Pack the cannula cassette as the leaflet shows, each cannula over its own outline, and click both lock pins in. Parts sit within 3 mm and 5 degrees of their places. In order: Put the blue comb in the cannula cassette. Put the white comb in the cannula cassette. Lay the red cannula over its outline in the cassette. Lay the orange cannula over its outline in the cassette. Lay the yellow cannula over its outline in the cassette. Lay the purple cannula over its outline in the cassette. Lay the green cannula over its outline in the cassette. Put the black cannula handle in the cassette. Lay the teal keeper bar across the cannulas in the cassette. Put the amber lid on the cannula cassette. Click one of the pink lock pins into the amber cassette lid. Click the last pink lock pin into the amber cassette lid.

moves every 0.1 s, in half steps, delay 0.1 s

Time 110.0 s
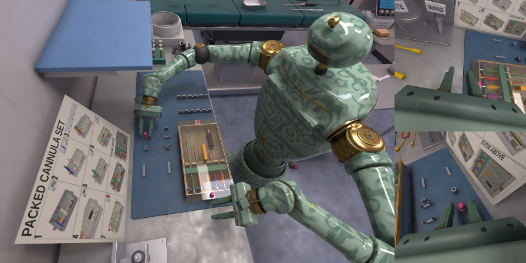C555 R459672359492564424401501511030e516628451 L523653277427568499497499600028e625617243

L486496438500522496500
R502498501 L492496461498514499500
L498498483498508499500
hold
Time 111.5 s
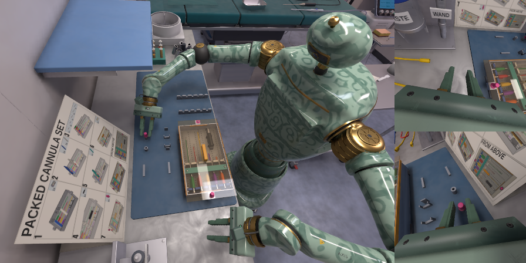C555 R459672359491564424401500512013e516629451 L520652265429570509512499599028e629616243

hold
R502494501
R502476501
R502452501
R506428501
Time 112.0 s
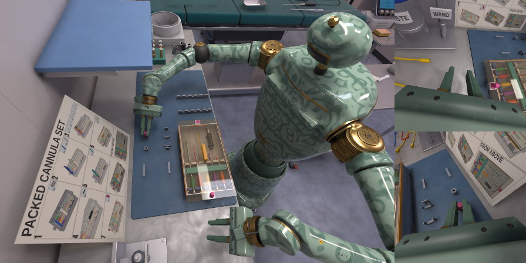C555 R459669359491564424401501512012e516628451 L520652265429570509512499599028e629616243

R522424505499498502500
R557444517499494502500
R588472528500492500500
R601490533500490500500
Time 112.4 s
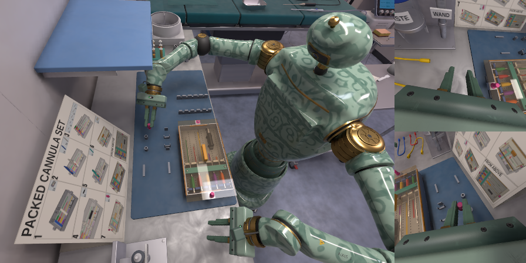C555 R467657361492564423400499510012e517621458 L520652265429570509512499599028e629616243

R604496532500490500500
R604500530499490497500
R606502531499488497500
R604502532501488498500e536490559
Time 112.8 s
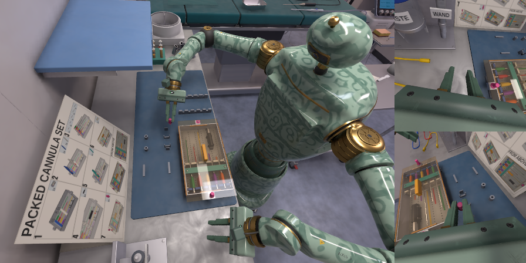C555 R488656368497564423400500504012e523620473 L520652265429570509512499599028e629616243

R604502532500490500500
R600500530500490500500
R587500525501492498500
R566500520501492498500
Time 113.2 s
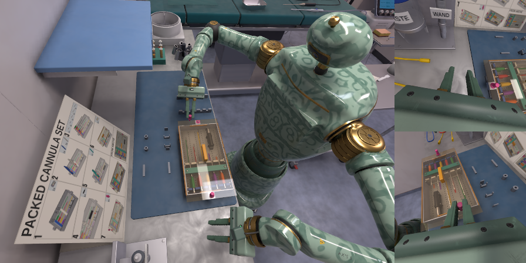C555 R506656374501564423400499498012e531618484 L520652265429570509512499599028e629616243

R543502512
hold
R506500501
hold
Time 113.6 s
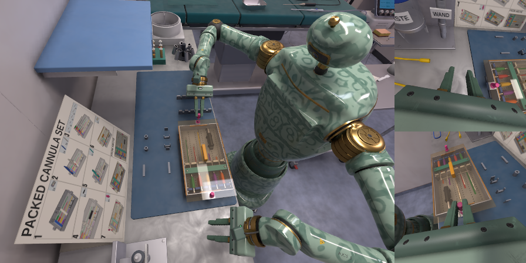C555 R516656377504564423400500495012e535618488 L520652265429570509512499599028e629616243

hold
R500508500
R500518500500498500500
R500520500
R499516502
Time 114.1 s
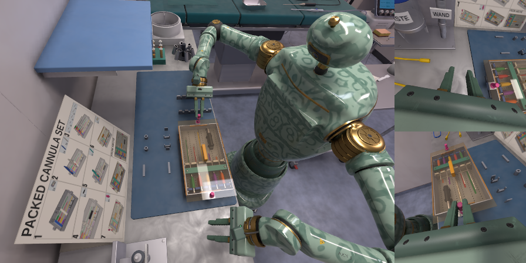C555 R516658377505564423400500494012e535619488 L520652265429570509512499599028e629616243

R502514501
R502514501
R502512501
R500510500
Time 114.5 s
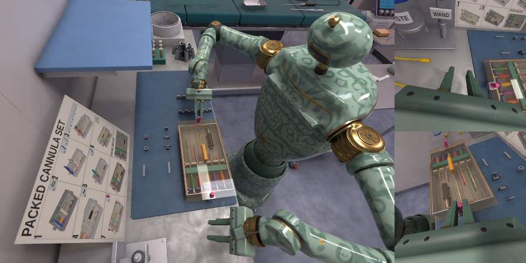C555 R516662377505564423400500494012e535620488 L520652265429570509512499599028e629616243

hold
hold
hold
R501504498
R501510498
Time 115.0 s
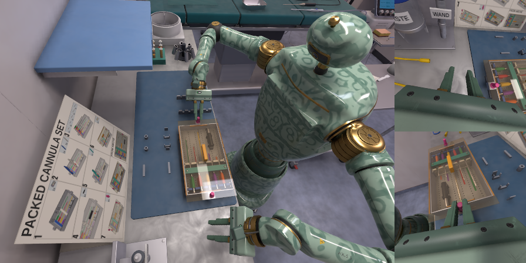C555 R516663377505564423400500494012e535620488 L520652265429570509512499599028e629616243

R501514498
R501514498
R501514498
R501516498503500499500
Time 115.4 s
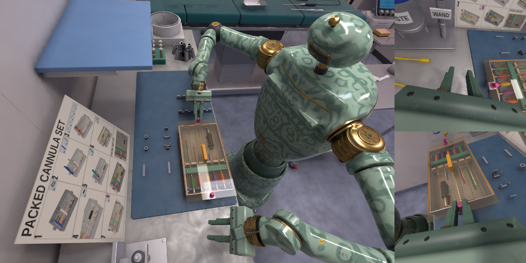C555 R516664377505563423400500494012e535621488 L520652265429570509512499599028e629616243

R501516498
R501518498
R501522498
R501526498
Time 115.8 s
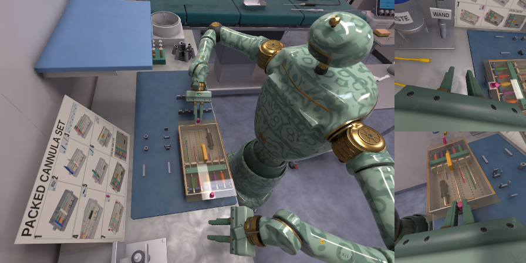C555 R516665377505563423400500494012e535621488 L521652265429570509512499599028e629616243

R501530498
R498502499501500498500
R501502498504500497500
hold
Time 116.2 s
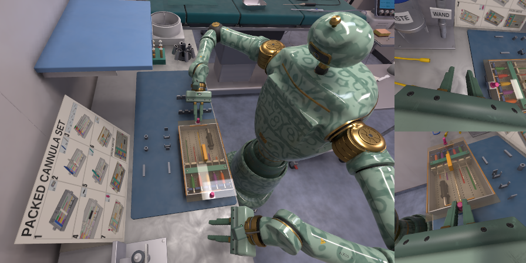C555 R516665377505562422400500494012e535622488 L521652265429570509512499599028e629616243

R501502498
hold
hold
R503500499
R503498499503500499500
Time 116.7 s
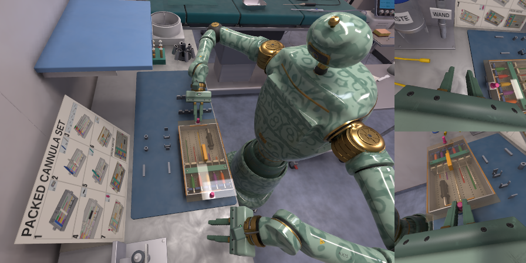C555 R516665377505564423400500494012e535621488 L520652265429570509512499599028e629616243

R503496499
hold
hold
R503496499498500499516
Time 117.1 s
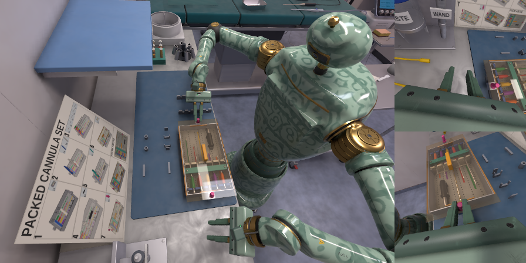C555 R516665377505565424400501494012e534621488 L520652265429570509512499599028e629616243

hold
hold
R500500500
R499490502
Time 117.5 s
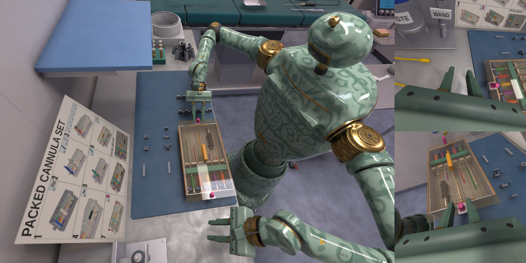C555 R516665377505564423400501494028e535621488 L520652265429570509512499599028e629616243

R502472505
R500456521
R500448541502500501500
R501458564504502502500
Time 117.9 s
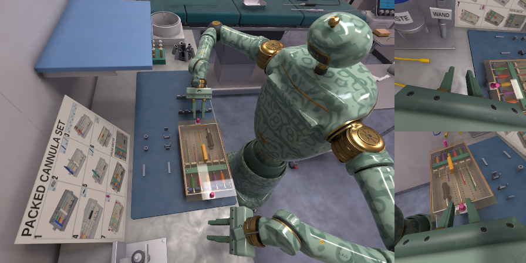C555 R516660379505564423400501494028e536619490 L520652265429570509512499599028e629616243

R504476584504502500500
R505494594505502498500
R505498599507502499500
R506500597507504499500
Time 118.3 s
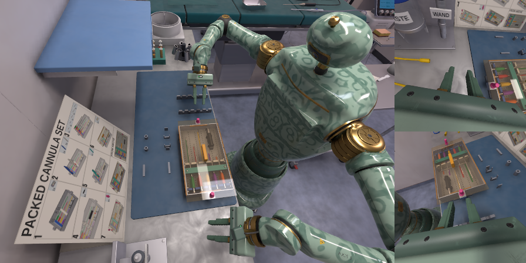C555 R516654395504566425400501496028e548616500 L520652265429570509512499599028e629616243

R505500591507504499500
R503500577
R501500556504500500500
R502500533
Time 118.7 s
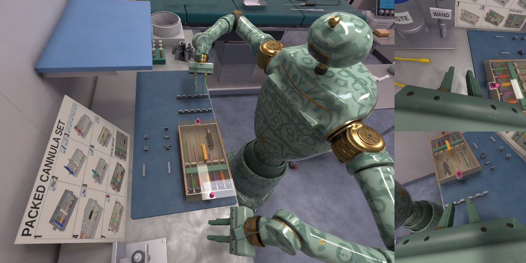C555 R517654413502569428400501498028e564613508 L520652265429570509512499599028e629616243

R501500514
hold
hold
hold
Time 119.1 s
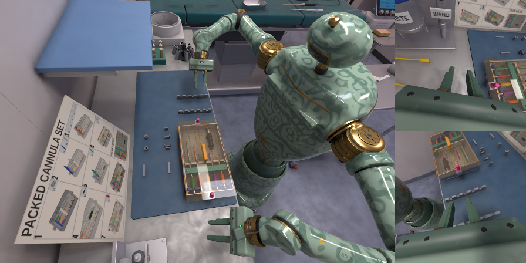C555 R517654417502570429400501498028e567612509 L520652265429570509512499599028e629616243

hold
hold
hold
hold
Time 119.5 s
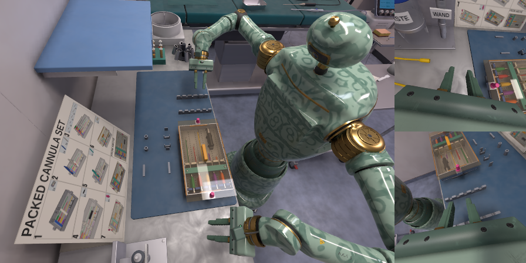C555 R517654417502570429400501498028e567612509 L520652265429570509512499599028e629616243

hold
hold
hold
hold
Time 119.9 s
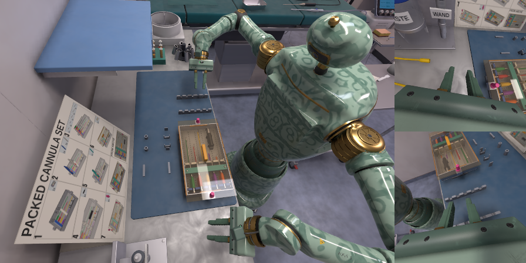C555 R517654417502570429400501498028e567612509 L520652265429570509512499599028e629616243

done
